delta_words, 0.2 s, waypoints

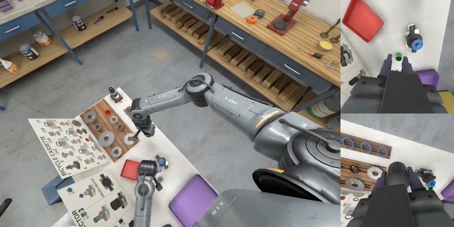R -137 851 250, 0 100 0, 93 0 -37, 56. L -97 864 28, -1 100 0, 94 1 35, 30. Base. Camera 1806, 0 92 40, 100 0 0

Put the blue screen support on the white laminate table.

R left 13 away 25 cw 1 close 11 L right 25 down 4 away 35 tipaway 0 B500499500
